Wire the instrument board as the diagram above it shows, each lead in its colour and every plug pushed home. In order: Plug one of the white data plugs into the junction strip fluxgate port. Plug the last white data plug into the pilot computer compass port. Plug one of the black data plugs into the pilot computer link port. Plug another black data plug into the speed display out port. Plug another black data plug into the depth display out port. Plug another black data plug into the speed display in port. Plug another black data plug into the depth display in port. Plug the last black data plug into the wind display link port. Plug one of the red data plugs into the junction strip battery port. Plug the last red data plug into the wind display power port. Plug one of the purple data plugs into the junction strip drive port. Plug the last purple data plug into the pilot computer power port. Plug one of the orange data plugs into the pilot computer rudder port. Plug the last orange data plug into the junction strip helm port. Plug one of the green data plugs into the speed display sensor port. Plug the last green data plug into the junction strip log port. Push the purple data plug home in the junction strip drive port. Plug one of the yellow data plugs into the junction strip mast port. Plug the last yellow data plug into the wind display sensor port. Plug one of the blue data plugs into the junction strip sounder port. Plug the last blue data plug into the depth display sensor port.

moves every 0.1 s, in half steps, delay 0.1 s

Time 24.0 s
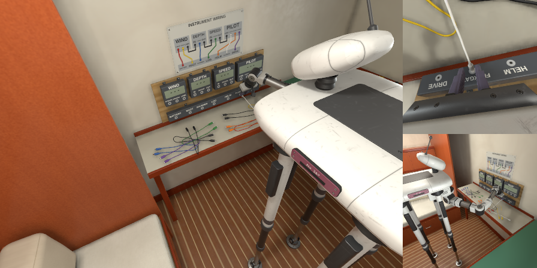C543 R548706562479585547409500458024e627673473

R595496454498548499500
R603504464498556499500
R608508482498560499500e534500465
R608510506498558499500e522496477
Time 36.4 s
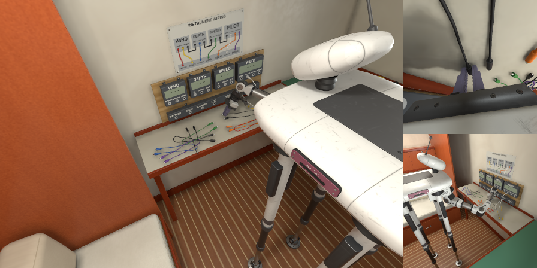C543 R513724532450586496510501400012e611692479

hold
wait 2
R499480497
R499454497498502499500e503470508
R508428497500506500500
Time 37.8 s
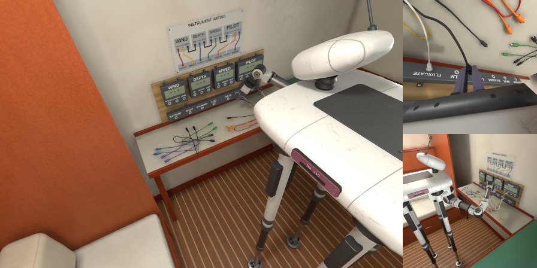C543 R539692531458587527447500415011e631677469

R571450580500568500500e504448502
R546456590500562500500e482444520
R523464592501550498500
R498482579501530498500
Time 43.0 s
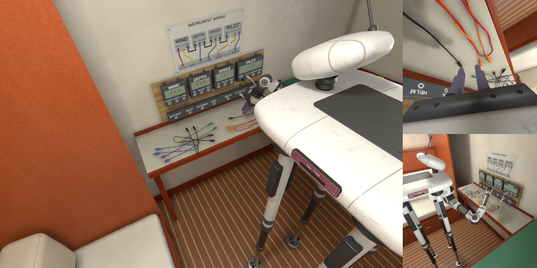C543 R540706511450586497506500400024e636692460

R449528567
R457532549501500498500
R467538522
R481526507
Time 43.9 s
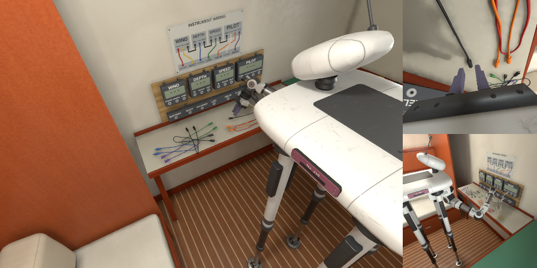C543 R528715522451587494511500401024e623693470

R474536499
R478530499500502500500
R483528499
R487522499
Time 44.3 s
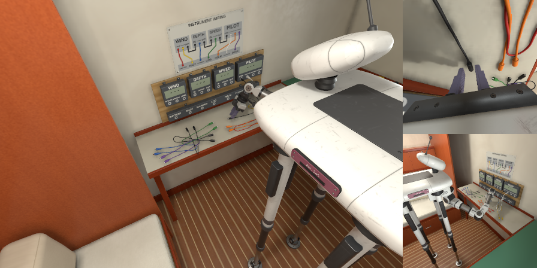C543 R524722522451587494511500401024e621695471

R494514499
hold
R498504499
R498504499500500500475
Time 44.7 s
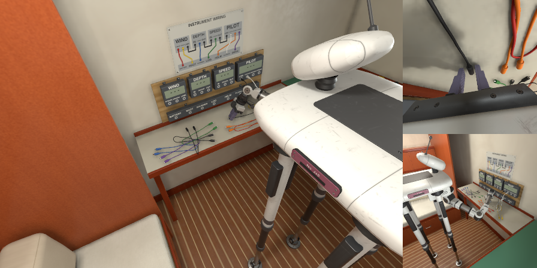C543 R522724522450587495510500401024e620697471

hold
hold
hold
hold
hold
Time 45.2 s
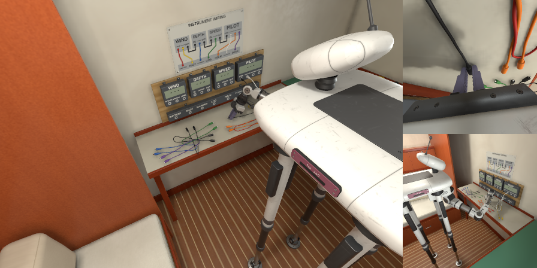C543 R522724522450587495510501401012e620697471

hold
hold
R503480493
R509458480
R525456452e534488480
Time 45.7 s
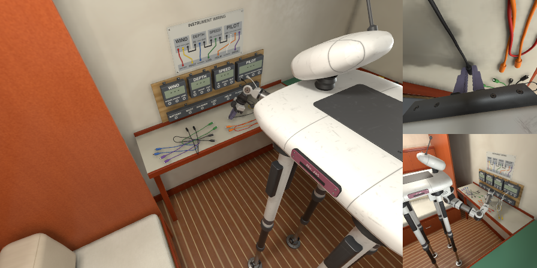C543 R522722521450587495510500401011e620697471

R539472421e553504457
R549482406499502502500e561514440
R548478412499510502500e560514438
R535448459498532499500
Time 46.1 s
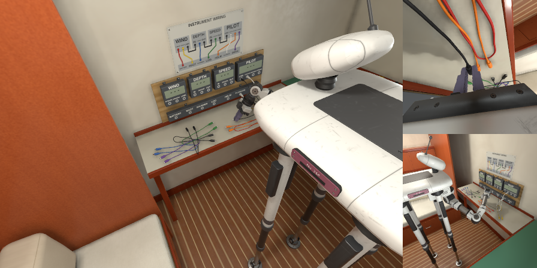C543 R531716504450586496508501400011e630697463

R520416514498554499500
R514406555498566499500
R513412577500570500500e496426531
R514428593500570500500e488428534
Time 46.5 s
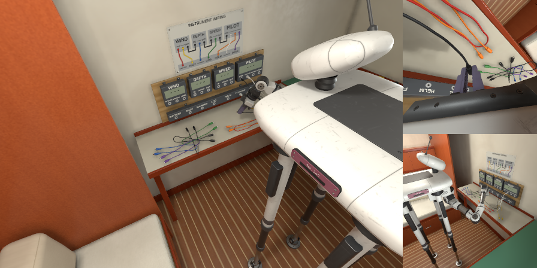C543 R535699508453587515469500405011e635690461

R515440604502570501500e485434533
R511448609502570501500
R503448607500568500500
R492454602501560498500
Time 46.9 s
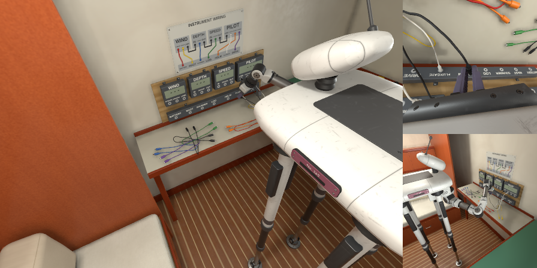C543 R538686530466587536427499432011e632675469

R484464596501548498500e441444545
R479482578503530499500e445462536
R480496557e463482522
R487502532
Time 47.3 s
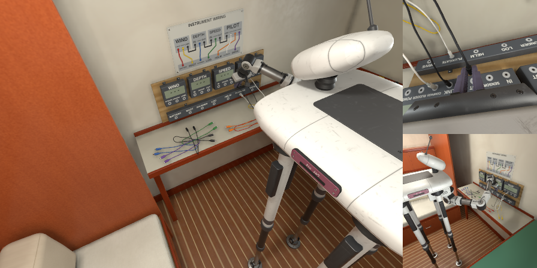C543 R534680548478587545410500456011e620664478

R497500512500500500500
hold
hold
hold
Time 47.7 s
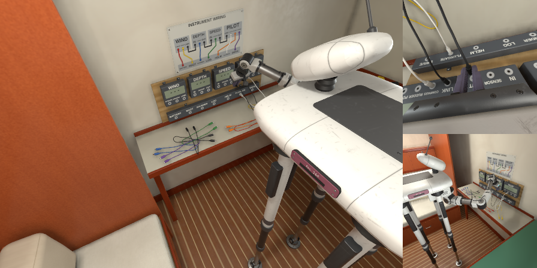C543 R533680551478586545410500457011e617663480

R500502500
R500502500
hold
R500502500
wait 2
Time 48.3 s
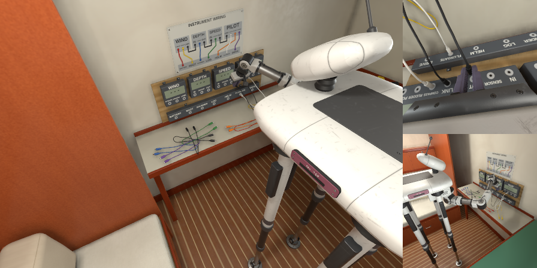C543 R533680551478587545410500456011e617664480

hold
R495498511
R488498521502502501500
R487500523
R491500520
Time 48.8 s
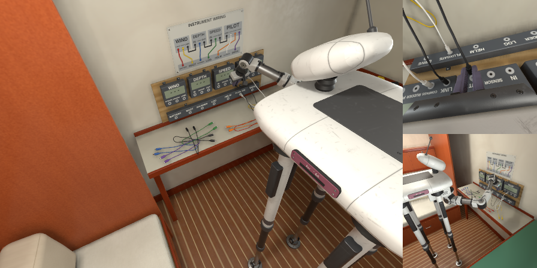C543 R532680553478586545410500457011e615663481

R492500518
R490502517
R492504516
R492506518
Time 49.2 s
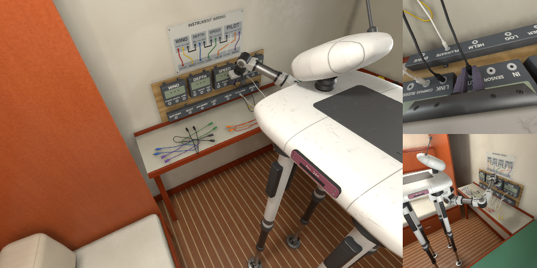C543 R530680557478586546410500457011e612663482

R490506522
R489508524
R491508520
hold
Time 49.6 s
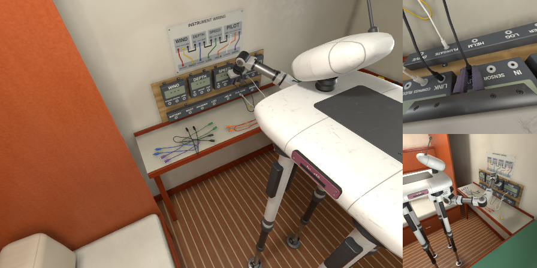C543 R530680558479587544410500457011e610663484

hold
R493506514
R496504509
R497502505
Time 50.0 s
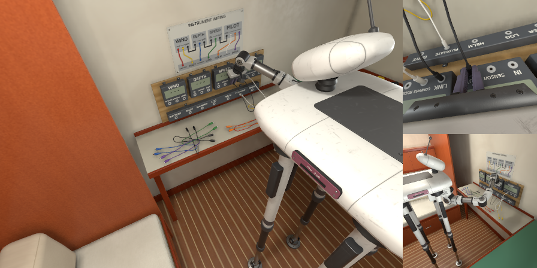C543 R529680558479587544410500457011e610662484

R499502502505500503513
R499500502
Re505498498
R499500502
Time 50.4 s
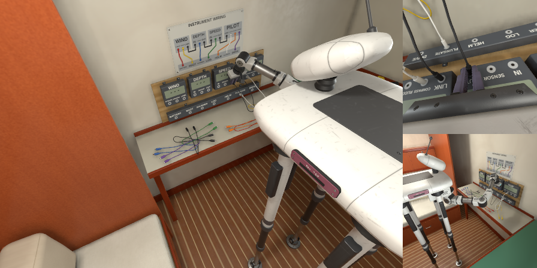C543 R530680558479587545410500457011e611663483

hold
hold
R501496498
R507478486500498500500
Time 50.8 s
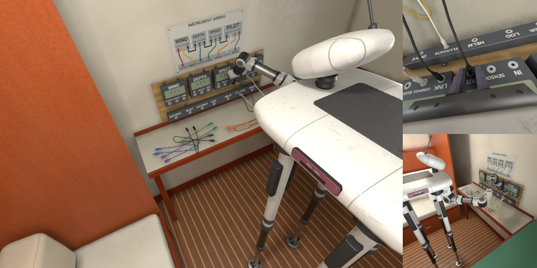C543 R529680558478586546410500457024e611663483

R509462471500492500500
R505468452500468500500
R499486436497446501500
R496504429497432501500e535528481
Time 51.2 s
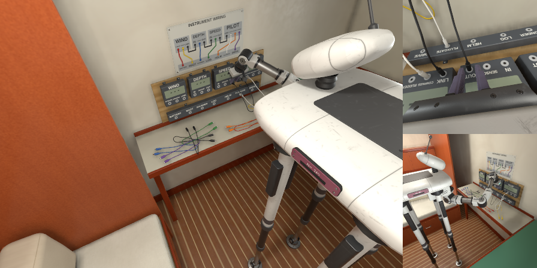C543 R531674552474586544414500448024e615662481

R491512430500426500500e531534481
R491514430500424500500e519540487
R490516427499424502500e511536492
R492518428497424501500
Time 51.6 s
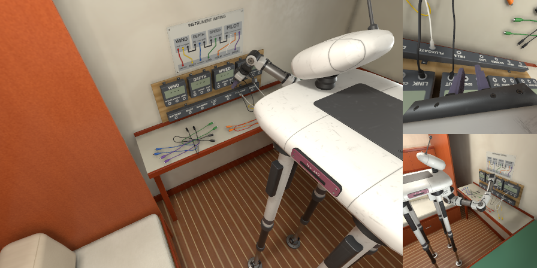C543 R529676537456586525451501413024e621669478

R492516428498424499500
R492516428500424500500
R491516430500424500500e483520508
R483518437500424500500e471512515
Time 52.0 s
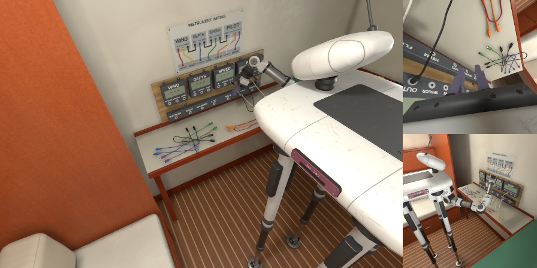C543 R528679522450586498505500400024e620676478

R471522444500424500500e464496521
R460526453498426499500e457474526
R452526460498426499500e454456527
R448528465500426500500e444446529
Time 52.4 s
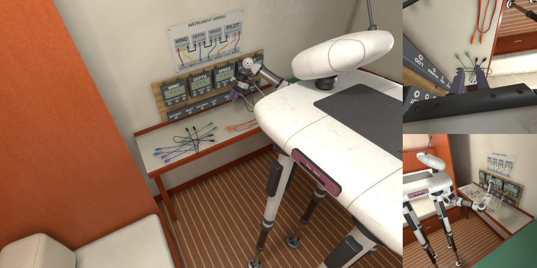C543 R522684510459586472557500418024e613675482

R448528465500424500500e436446528
R448528465500424500500
R448528465502426501500
R447530466502426501500
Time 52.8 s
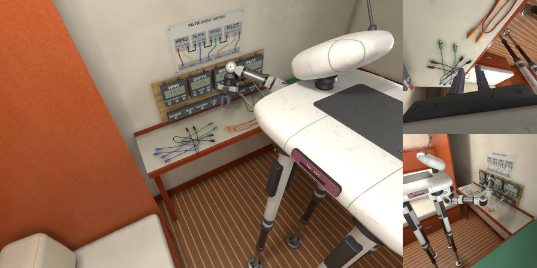C543 R511690502480586454592500460024e598666488

R449528467500426500500
R449528467500426500500
R450530465500426500500
R456528462500426500500
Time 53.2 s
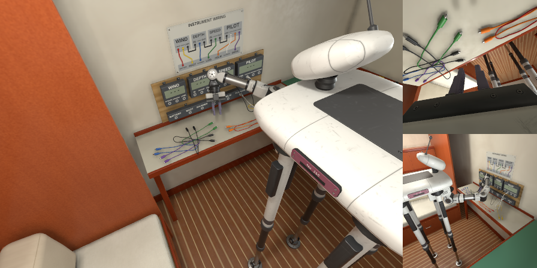C543 R500696495507587450599500514024e577668492

R461524460502426501500e427336481
R465522457501424503500e430348476
R470520455501422503500e425398471
R468524450499424502500e428468479
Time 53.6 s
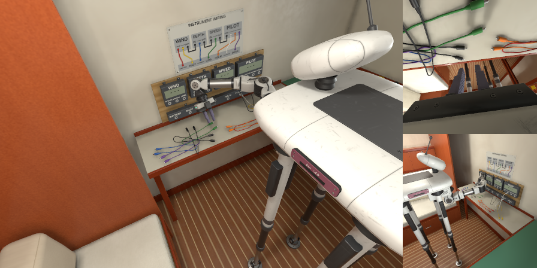C543 R492701488529587459583499556024e560648489

R469526452500426500500e435494483
R473530454500428500500e445506485
R480534458500436500500e457510489
R500542471499458502500e483516499
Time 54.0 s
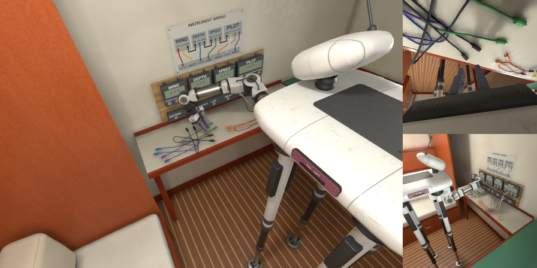C543 R485707476547587484533500595024e546644485

R516546485499482502500e506520507
R515530496500496500500e508514506
Re504504502
hold
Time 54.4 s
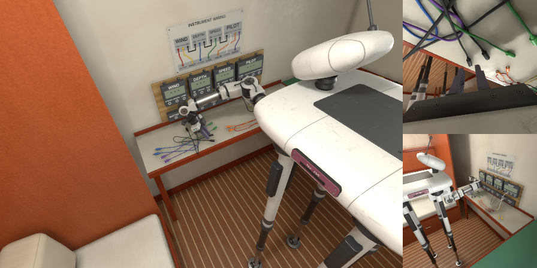C543 R486715472550587493513500599024e545647486

R500500500
hold
hold
R510516498
R520532496500498500500
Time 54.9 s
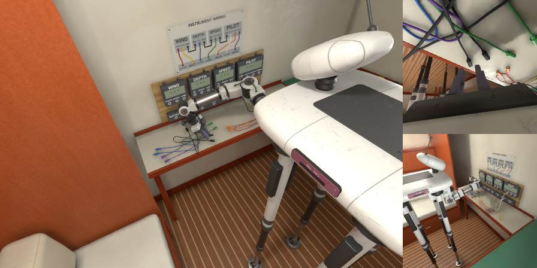C543 R486715472550587493514500599024e545648486

R523536498
R521532499e513510506
R516528499e509506504
R512522497
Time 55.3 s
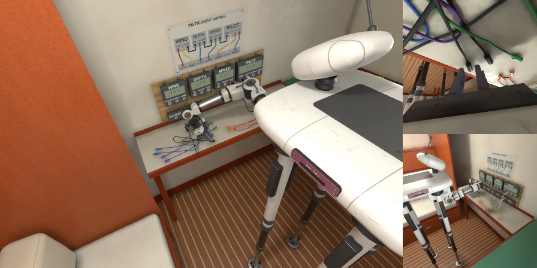C543 R490721472550587494513500599024e548651487

R507514499
hold
R502504501500500500475
hold
hold
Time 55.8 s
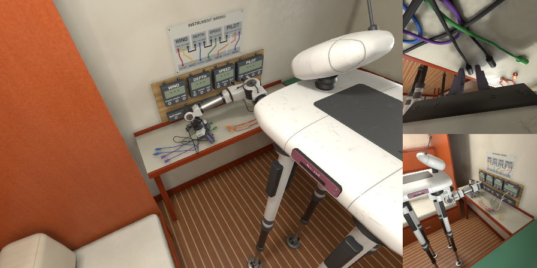C543 R491725471550587494513500599024e549651488

hold
hold
hold
hold
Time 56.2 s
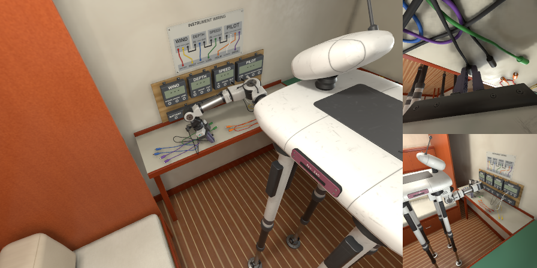C543 R491725471549587494512500599011e549651488

hold
R501478503500502500500
R497452501500508500500
R483432499501530498500e496472494
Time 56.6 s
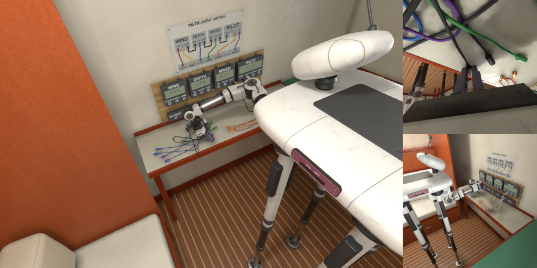C543 R492722472549587493514500599011e549651488

R469430496500554496500e491472491
R459432494497568496500e488478492
R457436493497574496500e498482495
R457438493497576496500e502482496
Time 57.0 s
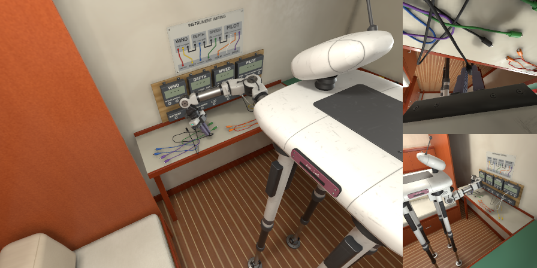C543 R485707471544586473551500586011e548645486

R456440495497574496500e506480496
R456440495497574496500e512478497
R456438495496574498500e521474499
R455438497496574500500e529488505
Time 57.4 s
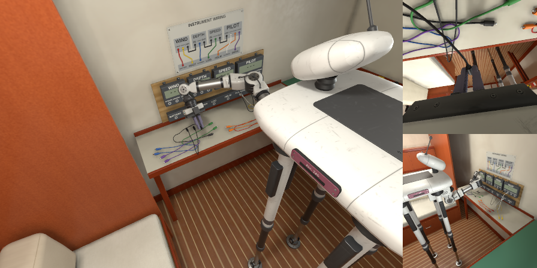C543 R475694469525584452589500546011e549641486

R453438500496576500500e534510512
R458440505494576499500e538518513
R460438510494574499500e541512511
R463438518493574501500e541512511
